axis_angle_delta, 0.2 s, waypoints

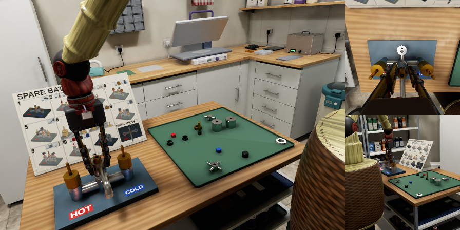R 546 461 110, -6 1 -100, -4 -100 0, 34. Base. Camera -20 533 486, 78 -46 -42, -54 -84 -7

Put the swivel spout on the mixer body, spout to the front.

position: 0.0 0.0 -0.4; rotation: -0.31 -0.05 -0.95 0.6; gripper: 2.1
base: 0.0 0.0 0.0
